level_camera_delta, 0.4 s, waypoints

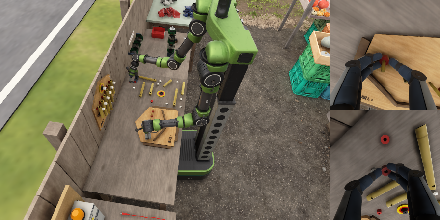R -224 1367 1378, 3 100 4, 61 -5 79, 10, tips 0 -14 144, 12 13 146, -12 13 147. L -82 1394 826, 1 100 -4, -28 5 96, 15, tips 0 17 145, 12 -15 146, -12 -16 147. Base. Camera 2225, 3 79 61, 100 -4 0

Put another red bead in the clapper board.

R543457393500464500490t500511495i500491497m500490496 L504447496500500500515t500507500i500492500m500493500 B500500500
